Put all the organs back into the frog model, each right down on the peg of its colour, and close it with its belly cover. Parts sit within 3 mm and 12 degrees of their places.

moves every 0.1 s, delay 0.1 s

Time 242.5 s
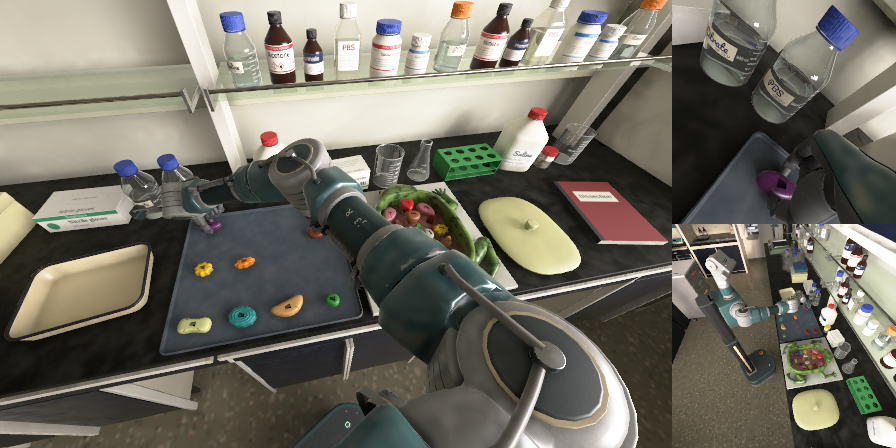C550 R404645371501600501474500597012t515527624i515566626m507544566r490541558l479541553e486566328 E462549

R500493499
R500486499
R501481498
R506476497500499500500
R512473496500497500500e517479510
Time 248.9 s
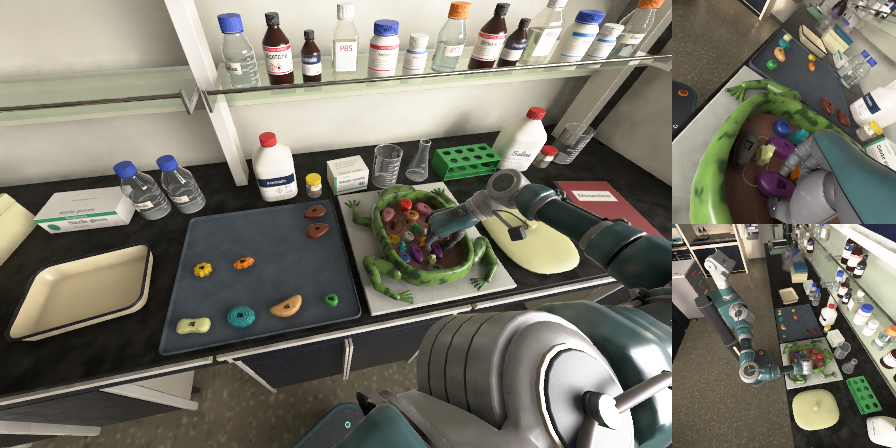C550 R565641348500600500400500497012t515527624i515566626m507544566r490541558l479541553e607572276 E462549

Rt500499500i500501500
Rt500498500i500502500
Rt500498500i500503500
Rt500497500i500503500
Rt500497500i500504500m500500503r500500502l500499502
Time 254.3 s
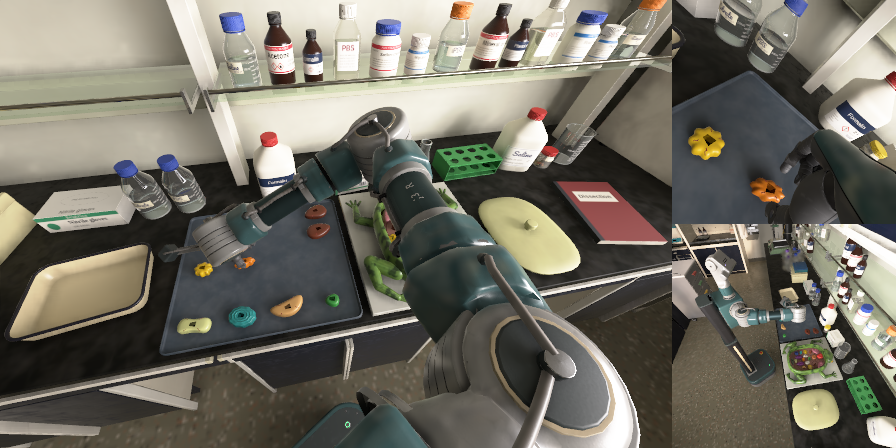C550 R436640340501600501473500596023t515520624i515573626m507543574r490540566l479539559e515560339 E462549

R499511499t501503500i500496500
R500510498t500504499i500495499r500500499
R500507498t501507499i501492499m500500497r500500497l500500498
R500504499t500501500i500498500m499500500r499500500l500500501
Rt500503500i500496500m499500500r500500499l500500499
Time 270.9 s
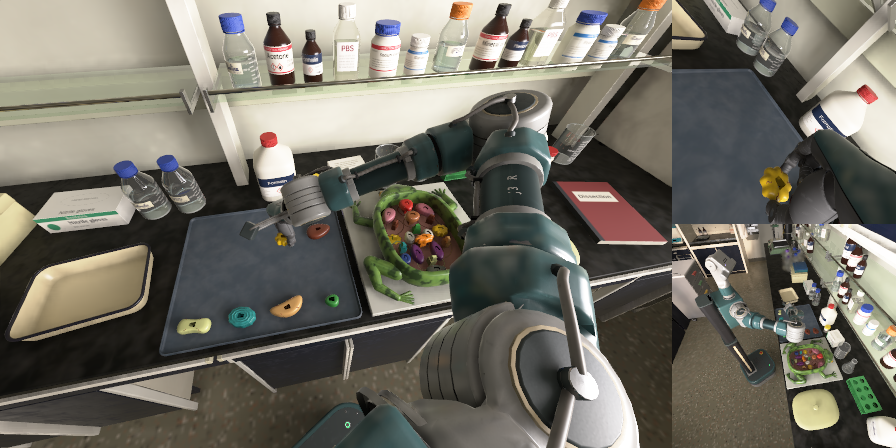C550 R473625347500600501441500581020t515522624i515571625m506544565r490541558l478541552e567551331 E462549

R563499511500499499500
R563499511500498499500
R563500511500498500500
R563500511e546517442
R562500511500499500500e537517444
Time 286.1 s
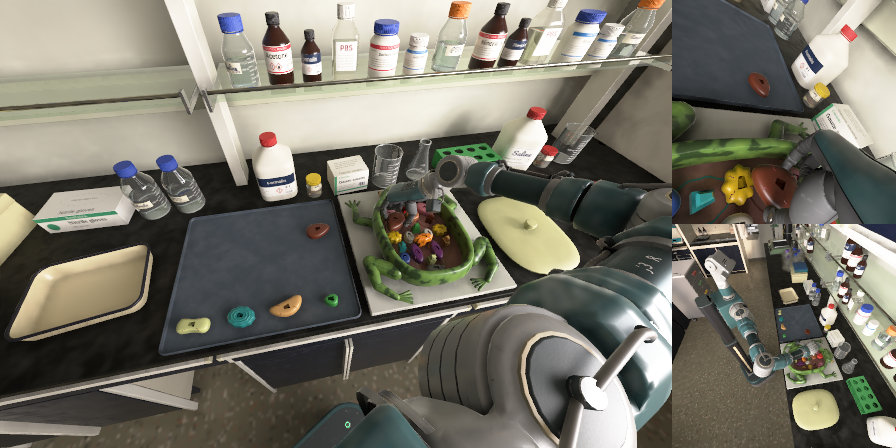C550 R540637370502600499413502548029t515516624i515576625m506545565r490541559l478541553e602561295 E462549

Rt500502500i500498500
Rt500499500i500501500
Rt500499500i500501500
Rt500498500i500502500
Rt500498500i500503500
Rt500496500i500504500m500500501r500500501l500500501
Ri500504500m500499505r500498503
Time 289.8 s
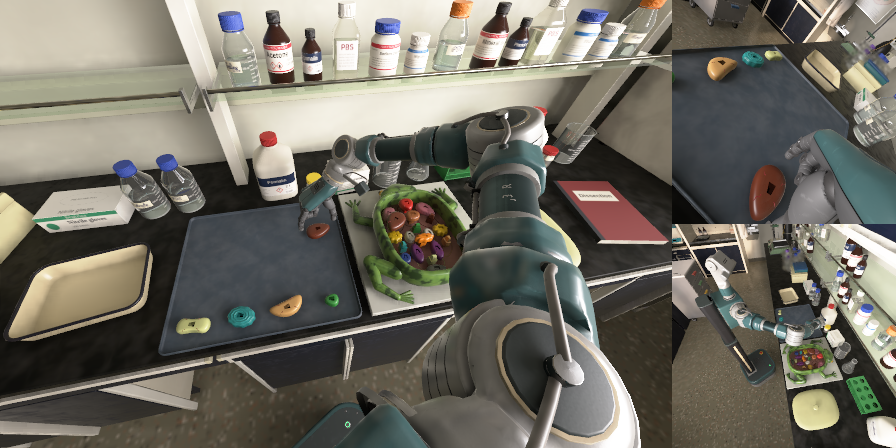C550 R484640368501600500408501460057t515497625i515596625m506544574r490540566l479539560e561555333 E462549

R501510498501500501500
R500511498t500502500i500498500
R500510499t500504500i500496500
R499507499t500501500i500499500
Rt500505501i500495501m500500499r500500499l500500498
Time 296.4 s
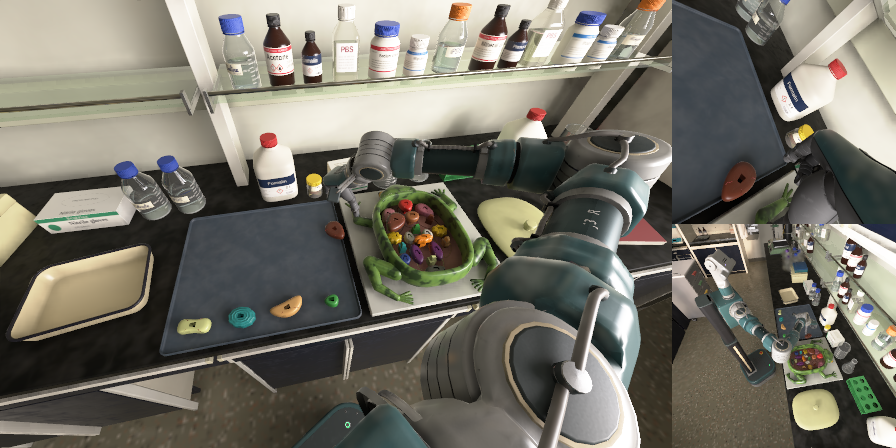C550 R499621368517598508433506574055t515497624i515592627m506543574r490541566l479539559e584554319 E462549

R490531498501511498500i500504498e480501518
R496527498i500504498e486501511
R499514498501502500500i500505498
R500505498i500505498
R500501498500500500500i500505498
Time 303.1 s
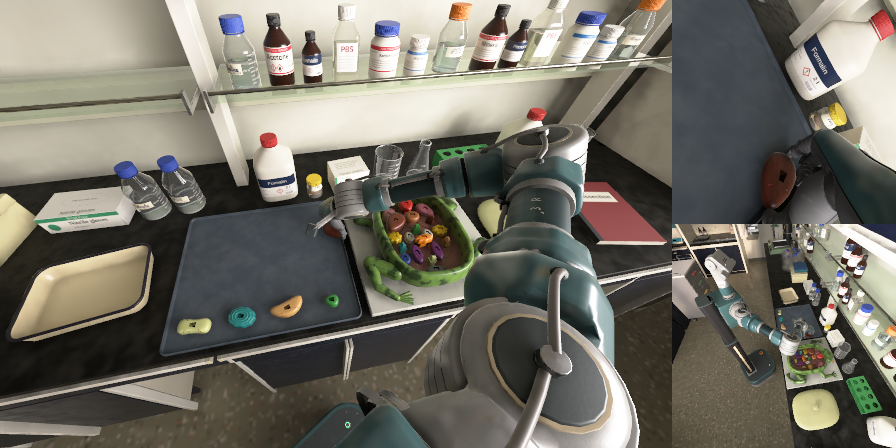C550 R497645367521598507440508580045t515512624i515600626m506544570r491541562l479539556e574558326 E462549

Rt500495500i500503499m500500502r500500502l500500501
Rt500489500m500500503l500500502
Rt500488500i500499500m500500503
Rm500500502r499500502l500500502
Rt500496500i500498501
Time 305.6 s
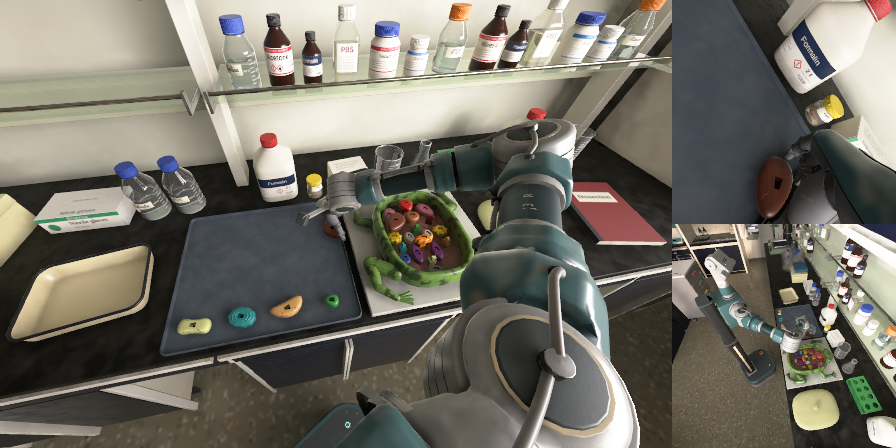C550 R495645369521598498451512586056t515498624i515595625m506543574r490541566l479539560e570558329 E462549

Rt500507501i500493501m500500498r500500498l500500498
R500500499t500501500i500499500m500500501r500499500l499500500
Rt500505500i500495500m500500499r500500499l500500499
Rt500505500i500496500m500500497r500500497l500501498
Rt500506500i500494500
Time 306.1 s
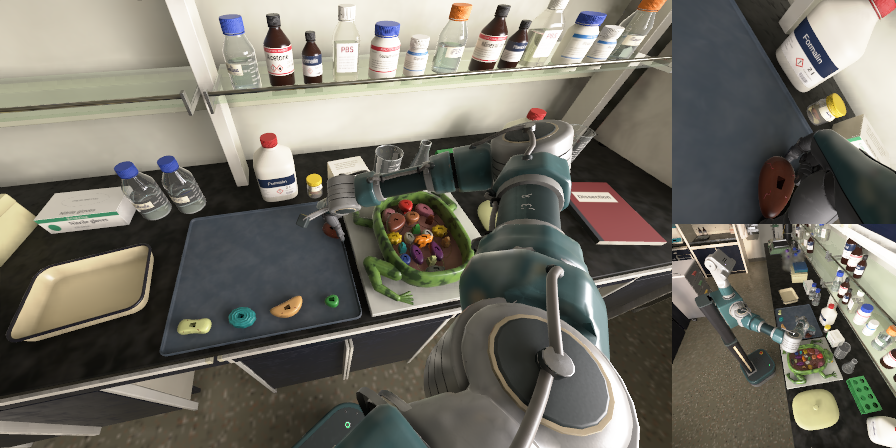C550 R495645369521598498451512586047t515504625i515588626m506543572r490540564l479539558e570558329 E462549

Rt500506500i500494500m500500497r500500497l501500497
Rm500500497r500500497l501501498
Rt500506500i500494500m500500497l500501498
Rm500500497r500501498l500500498
Rr499501498l500500498
Ri501494500m500501498
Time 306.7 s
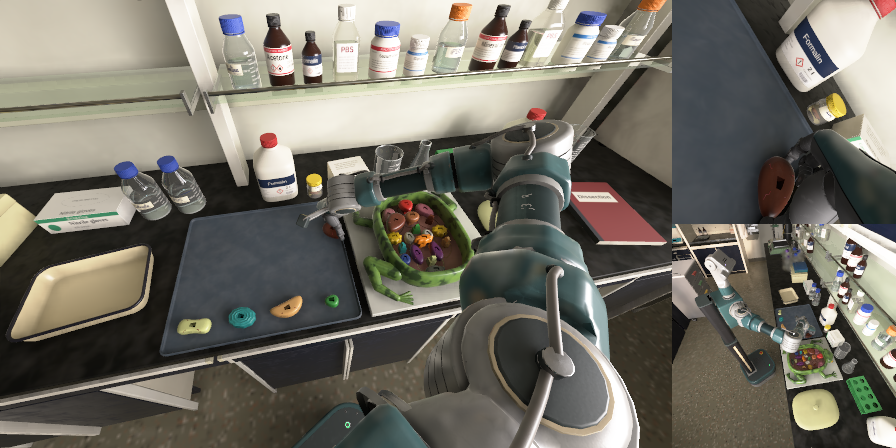C550 R495645369521598498451512586045t515505625i515587625m506544567r490541559l479540554e570558329 E462549

hold
R500496499
R500492499
R500487499
R500482498
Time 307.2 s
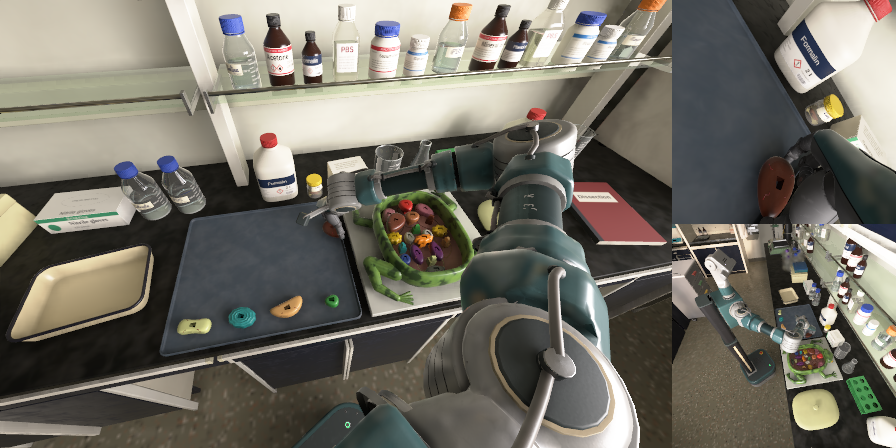C550 R496642369521598498451512586046t515505625i515587625m506545565r490541559l478541553e571557328 E462549

R505476498
R512473499500499500500
R523472501500498502500
R533473502500497503500
R543480502501496503500
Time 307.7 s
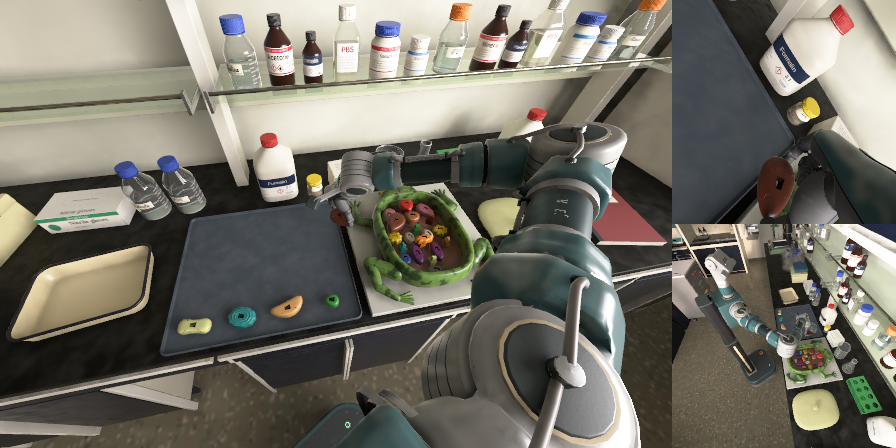C550 R505629370519598499448511585046t515505625i515587625m506545565r490541559l478541553e583555319 E462549

R550488503501495504500
R557495503500495504500
R561498504500495505500e533508452
R563499504500494505500t501507500i500494500r500501499e528510454
R562499504500494505500
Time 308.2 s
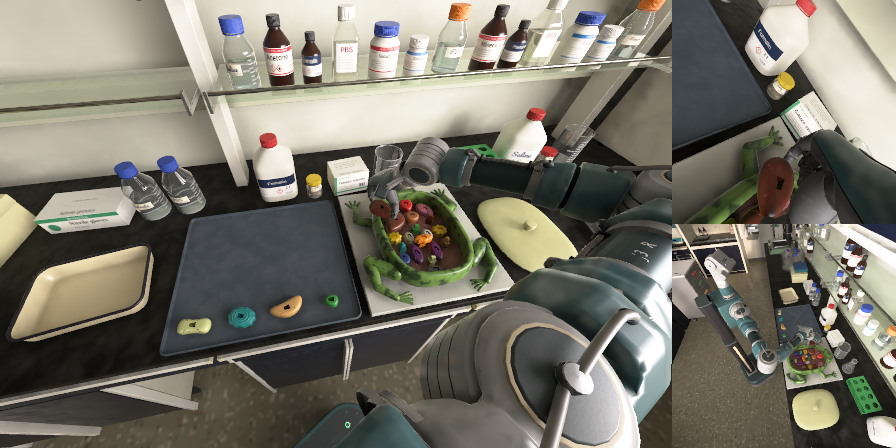C550 R536626372510599500440506579046t515505624i515587625m506545565r490541558l478541553e602558295 E462549

R559500504500495504500
R554501504500495503500
R545502503500495503500e506507483
R536504502500496502500e503508490
R525505501500497501500e501508495
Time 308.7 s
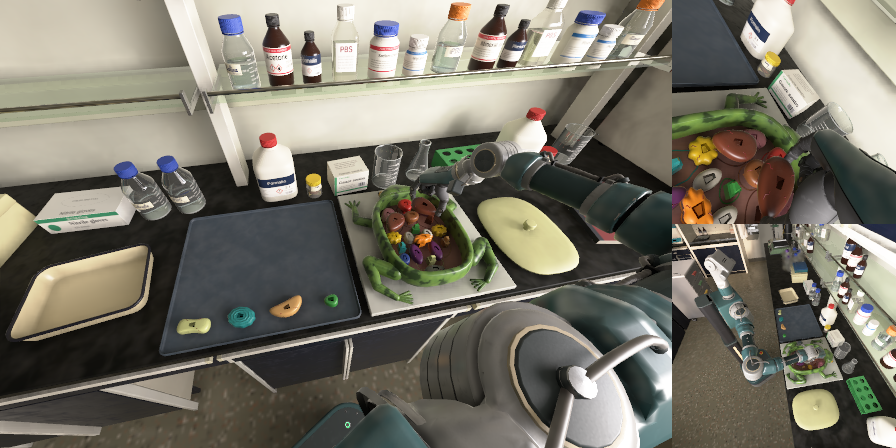C550 R563627375503600501433502574045t515505624i515587625m506545565r490542558l478541553e607561283 E462549

R516505500500498501500e500505499
R507507500
R501510500
R498508499
R499505499
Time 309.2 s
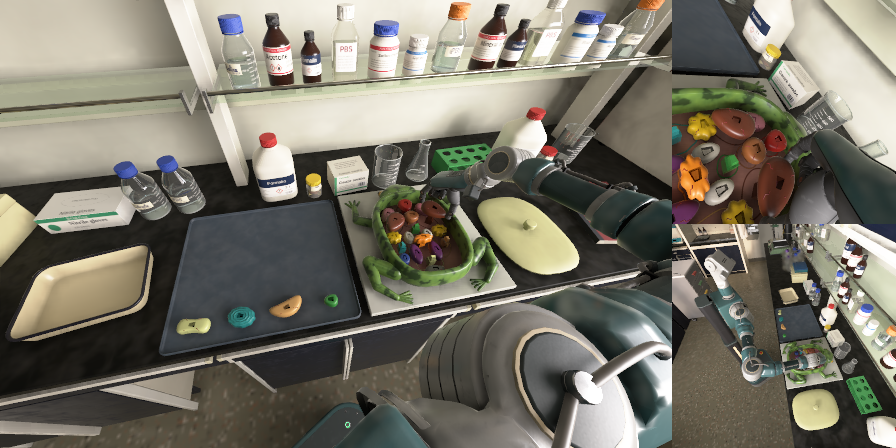C550 R567631375502600500431501573045t515505624i515587625m506545565r490542558l478541553e607562282 E462549

hold
R499500499
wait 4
R500502500
R501506500
R500506500
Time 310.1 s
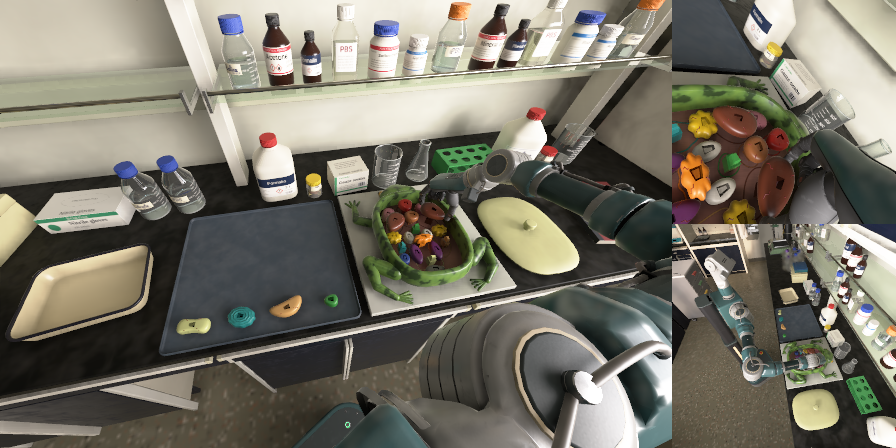C550 R568633375502600500431501573045t515505624i515587625m506545565r490542558l478541553e607562283 E462549

R499505499
R499504499
R499504499
R499504499
R499505499
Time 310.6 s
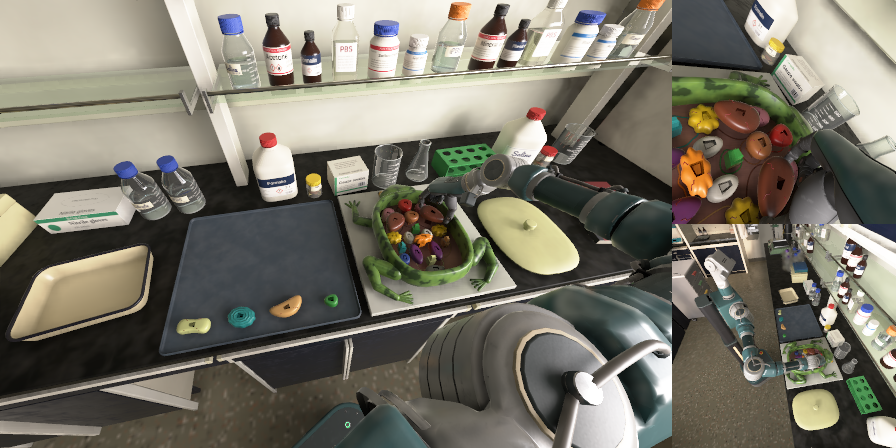C550 R568636375502600500431501573045t515505624i515587625m506545565r490542558l478541553e607562284 E462549

R499504499
R499503499
hold
hold
Rt500505500i500496500
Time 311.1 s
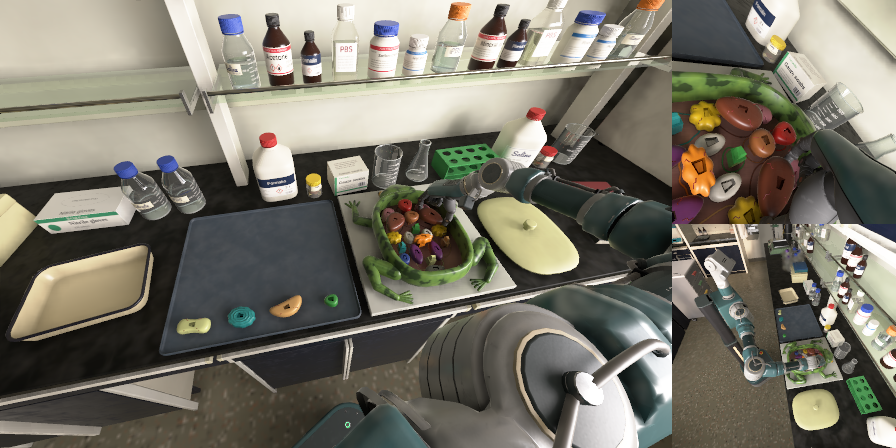C550 R568638375502600500431501573046t515505624i515587625m506545565r490542558l478541553e607562284 E462549

Rt500502500i500499500
Rt500499500i500501500
Rt500499500i500501500
Rt500498500i500502500
Rt500497500i500502500
Rt500495500i500505500m500500501r500500501l500500501
Rt500497500m500499505r500499504l500498503
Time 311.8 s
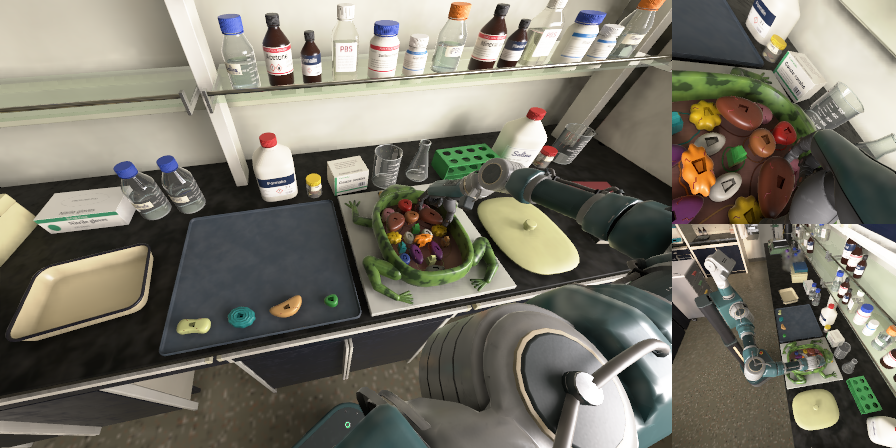C550 R568638375502600500431501573051t515501624i515591625m506545566r490542558l478541553e606562284 E462549

Rm500500506r500499504l501498503
Rm500500506r500500504l501498503
Rm500500504r500501503l501500502
R500497498r500500502l500500502
R501493498r500500502
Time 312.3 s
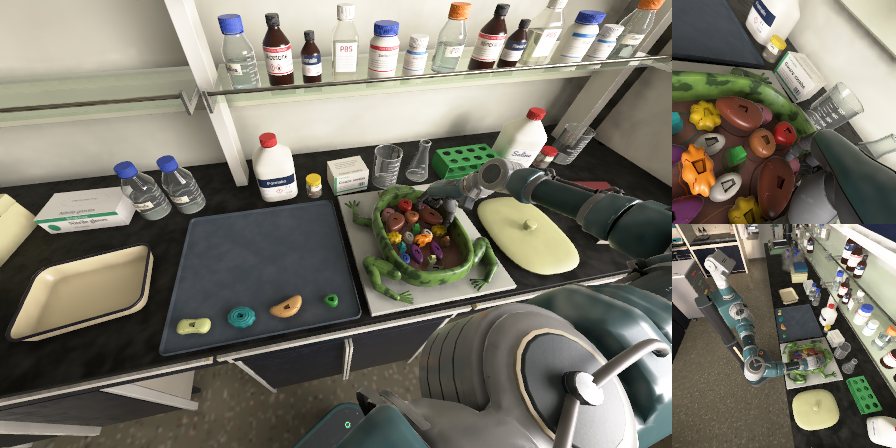C550 R568638375502600501431501573054t515500624i515594625m506544573r490541564l479539557e607562284 E462549

R500487498m500500501l500500502
R499482498
R499476498r500499501
R500471499
R500473499r500499501e501502496
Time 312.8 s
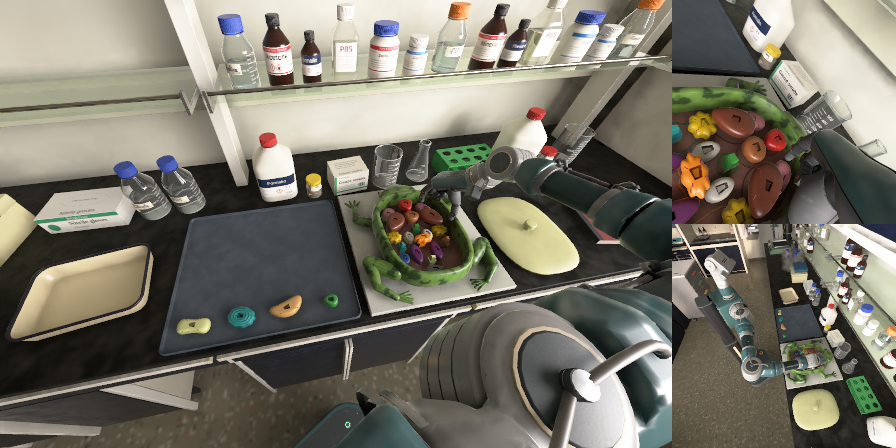C550 R568627375502600501431501573054t515500624i515594625m506544574r490540566l479539559e608561281 E462549

R499479499
R499485500
R499491499
hold
hold
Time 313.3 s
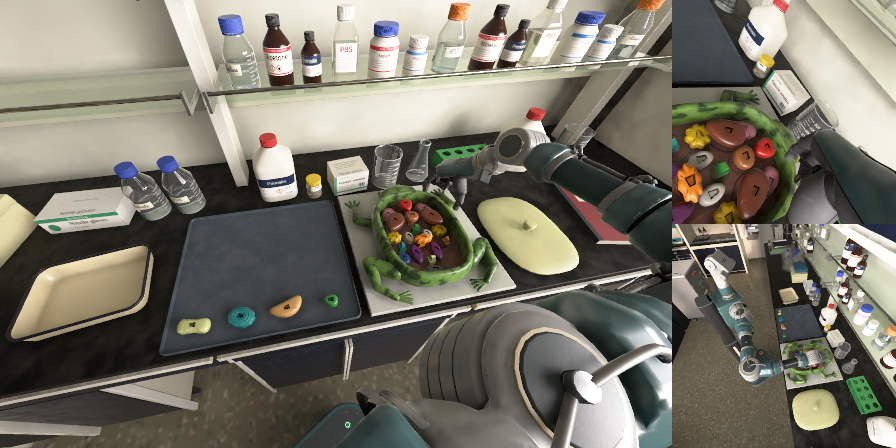C550 R568620375502600500431501573054t515500624i515594625m506544574r490540566l479539559e608561280 E462549

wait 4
R498500500
hold
R499499499
hold
hold
B500501494
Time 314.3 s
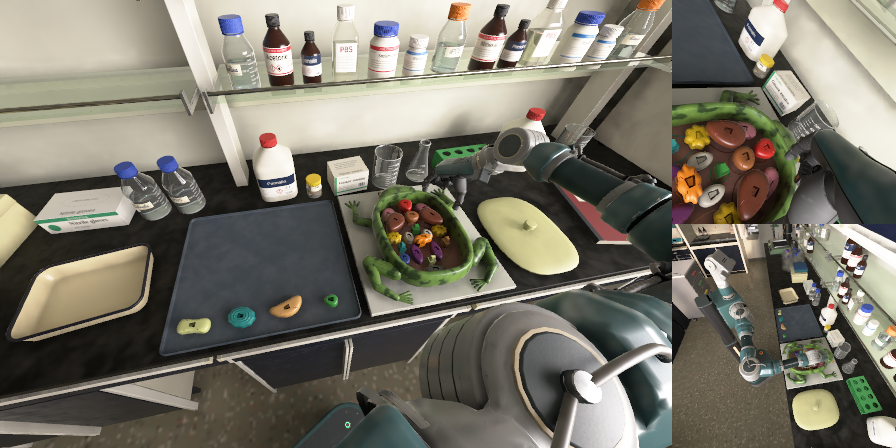C550 R568620375502600500431501573054t515500624i515594625m506544574r490540566l479539559e608561280 E462549

B499502484
B498504471
B497505459
B497507449
B497508441
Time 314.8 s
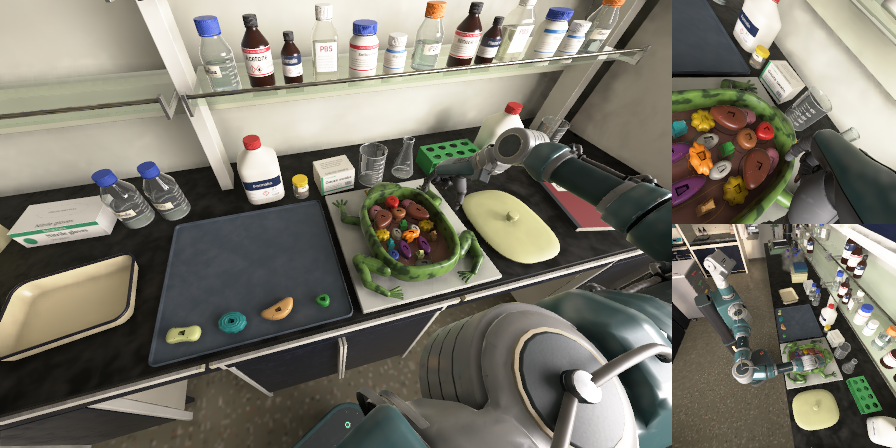C550 R568620375502600500431501573054t515500624i515594625m506544574r490540566l479539559e609561278 E462549

B496509434
B496509429
B496510425
B496510423
B495510423
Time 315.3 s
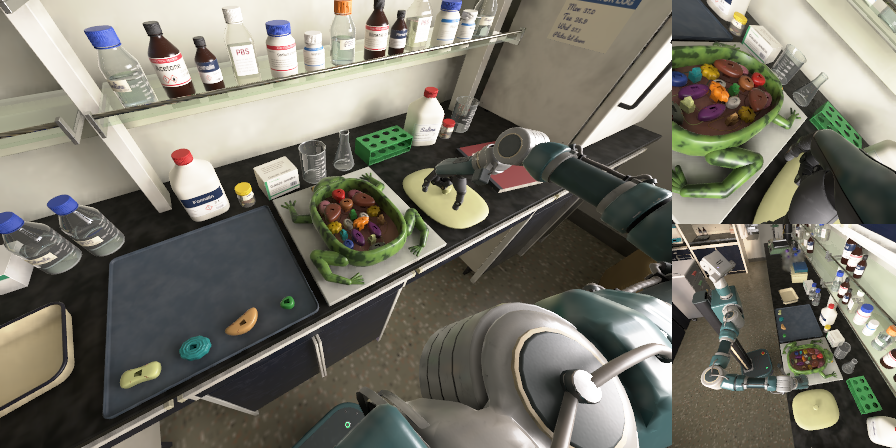C550 R568620375502600500431501573054t515500624i515594625m506544574r490540566l479539559e609561277 E462549

B496510425
B496510429
B496509435
B496508442
B497506451
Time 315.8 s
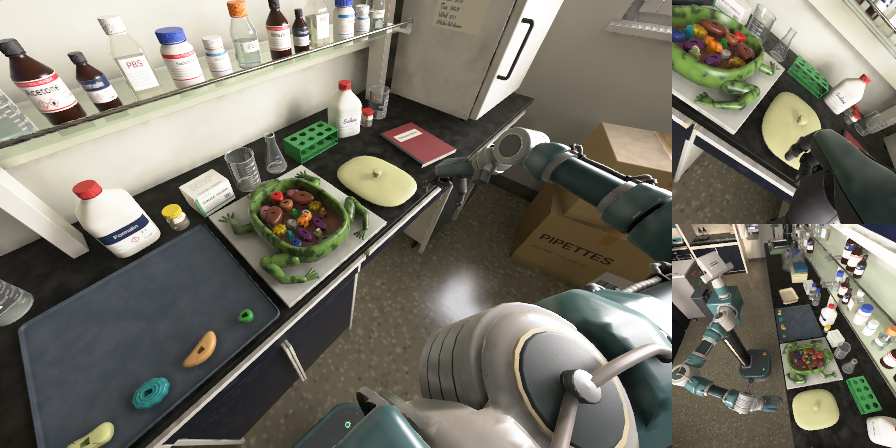C550 R568620375502600501431501573054t515500624i515594625m506544574r490540566l479539559e609561278 E462549

B498505461
B499504472
B499502483
hold
hold
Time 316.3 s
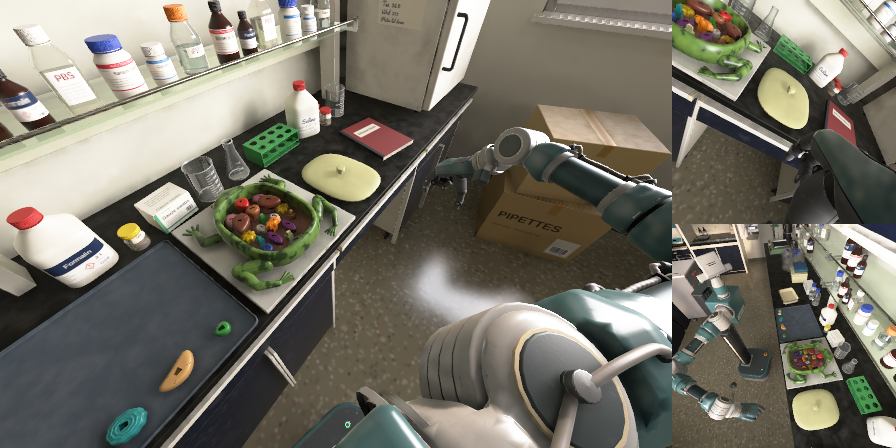C550 R568620375502600501431501573054t515500624i515594625m506544574r490540566l479539559e608561281 E462549

hold
hold
hold
hold
hold
E512500
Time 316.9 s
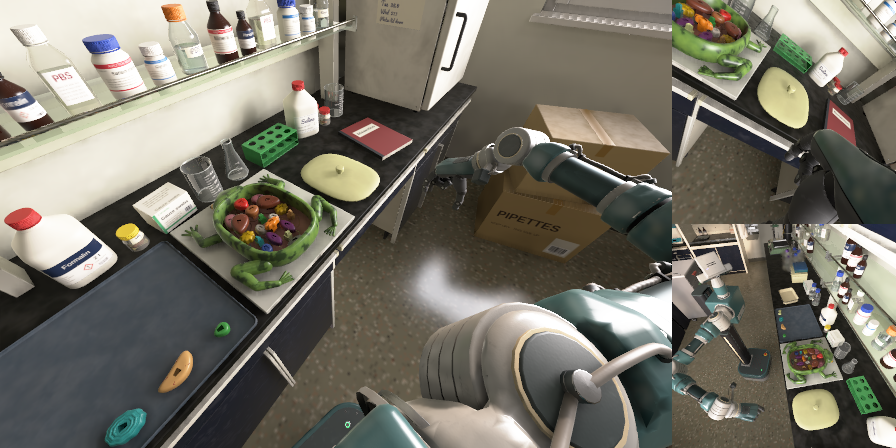C550 R568620375502600500431501573054t515500624i515594625m506544574r490540566l479539559e608561280 E462549

E538500
E571500
E596500
E604500
E592500
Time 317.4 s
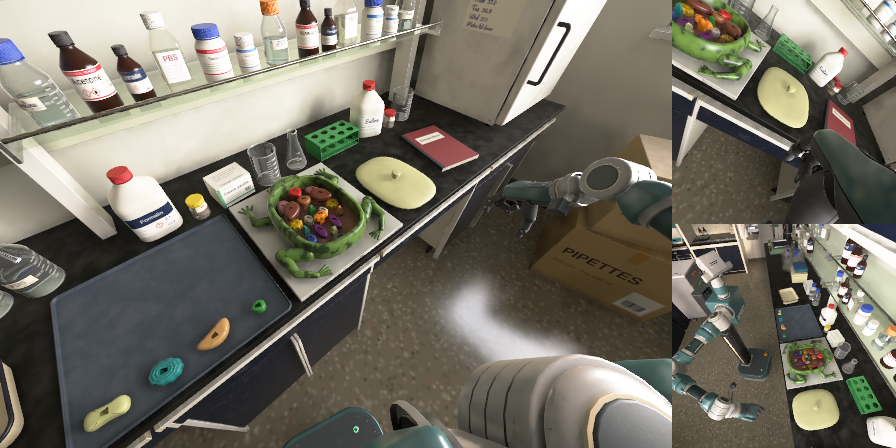C550 R615620340502600500462501592054t515500624i515594625m506544574r490540566l479539559e619561238 E483549

E562500
hold
hold
hold
hold
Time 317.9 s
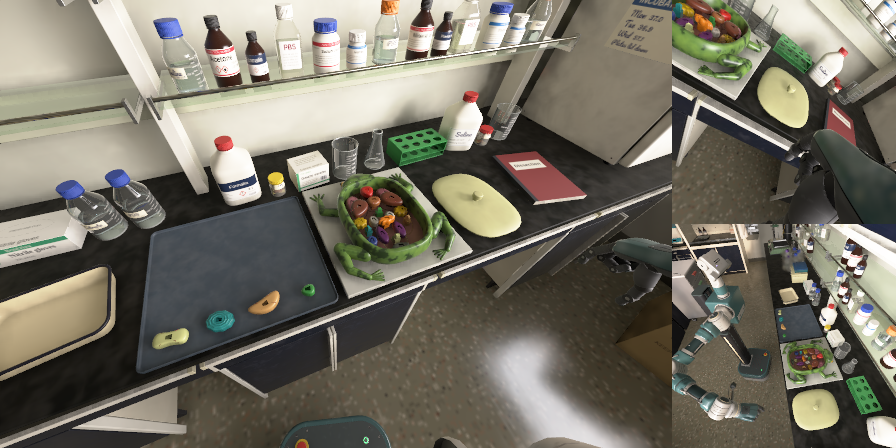C550 R636620313502600499482501598054t515500624i515594625m506544574r490540566l479539559e618561212 E495549

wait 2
R493504500500499500500t500502500i500498500
R485508500500497500500t500508500i500492500
R475511501500494500500t500512500i500487500
R467511502500492500500t500512500i500488500
R456508502500489500500t500501500i500499500
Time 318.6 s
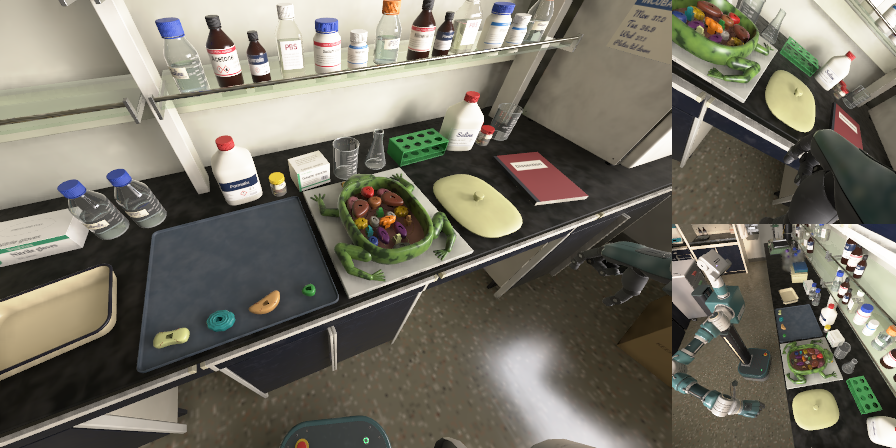C550 R628624313502600499476501597040t515509624i515584625m506544574r490540566l479539559e618561212 E495549

R448505502500487500500t500505500i500495500m500500498r500500499l500501499e501500504
R441502502500486500500t499500500i500497500m500499500r500501500l500501500e501502505
R437500503500485500500t500503500i500495500m500500501r500500501
R435499503500484500500t500499500i500499500m500500501r500500501
R435500503500484501500t500504500i500495500m500500499r500500499l501500500
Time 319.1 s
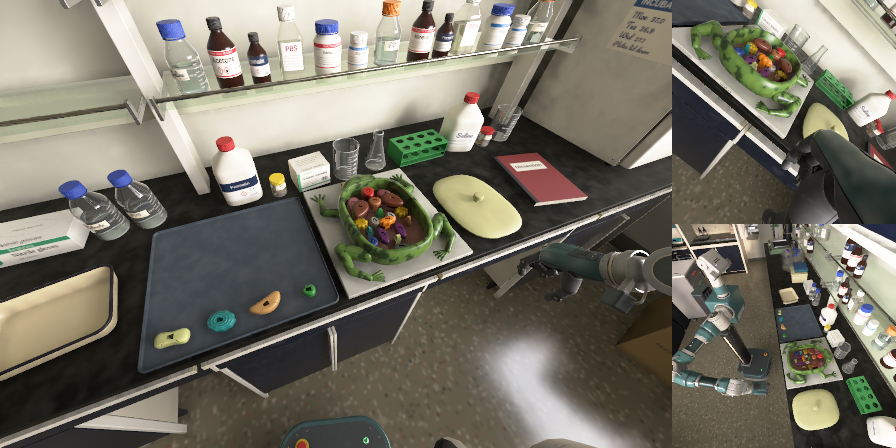C550 R598627315503600500452502588032t515513624i515578625m506543574r490540566l478540559e619560216 E495549

R436500503500484501500t500501500i500499500m499500500r500500499e505498526
R436500502500484501500t500502500i500498500m499500500e505499529
R436499502500484500500t500502500i500502500m500500501e504496537
R436499502500484500500e502494544
R435500503500485501500
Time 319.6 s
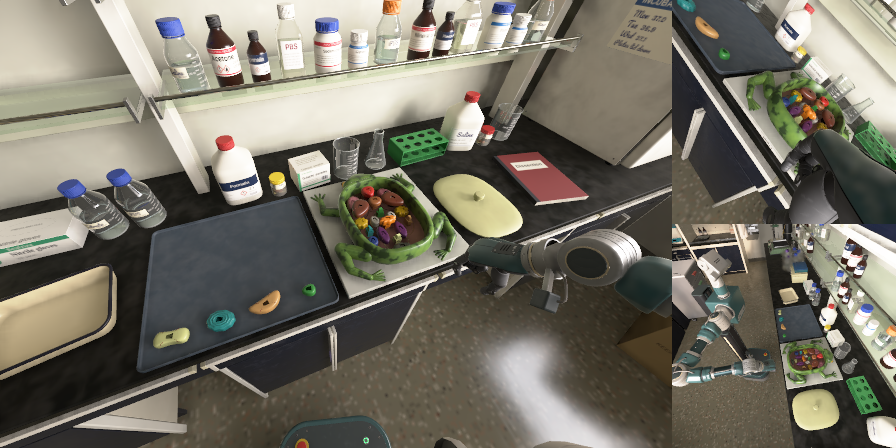C550 R564626316502600500428502569029t515516624i515576625m506543574r490540566l479540559e622557235 E495549

R436500502500485501500
R436499502500484501500
R436499502500484500500e485494563
R436499502500484500500e477492564
R436499502500484501500e471493563
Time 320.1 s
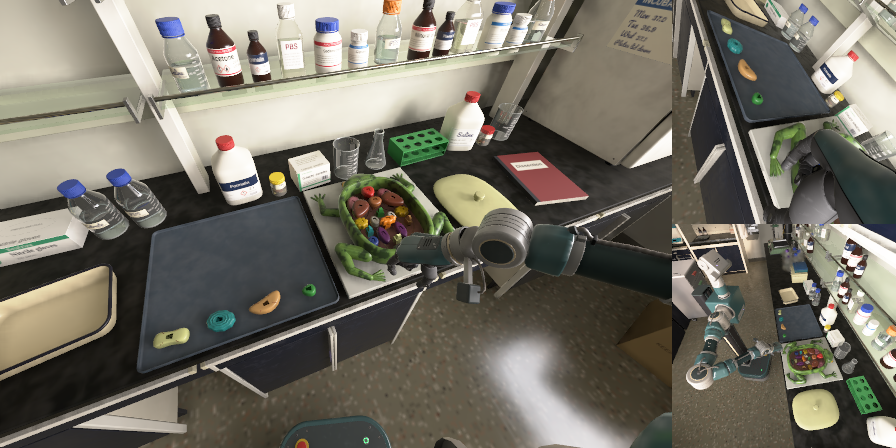C550 R529626318502600500411502545029t515516624i515577625m506543575r490540566l479540559e614554269 E495549

R436500501500485501500e464496561
R437500501500485500500e460497557
R440499501501485501500e456500550
R445500501501486501500e459501541
R454503501500489501500e463503532
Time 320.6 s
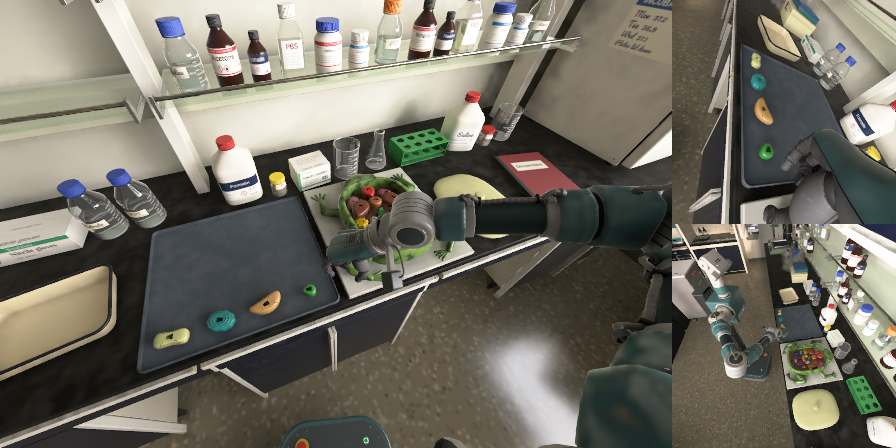C550 R496626319501600501401501517029t515516624i515577625m506543575r490540566l479540559e592552299 E495549

R463510500500491500500
R474524500500494500500
R483535500500496501500
R492529499
R497516499501499500500
